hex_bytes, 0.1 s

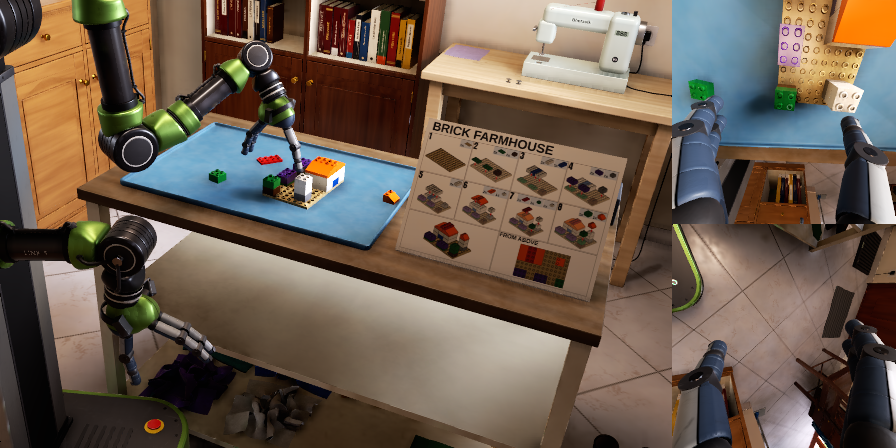R -226 815 937, 51 86 -5, 85 -52 -7, 126, tips 0 -75 146, 12 74 147, -12 74 147. L -103 707 1576, -5 100 2, 88 6 -47, 126, tips 0 75 146, 12 -73 147, -12 -73 147. Base. Camera 817, 3 49 87, 100 -7 0

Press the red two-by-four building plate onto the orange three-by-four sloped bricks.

8008008008008008000008008008008008008008008008008107F67D97BF87D8400008007CE80080083F802800831801800800800
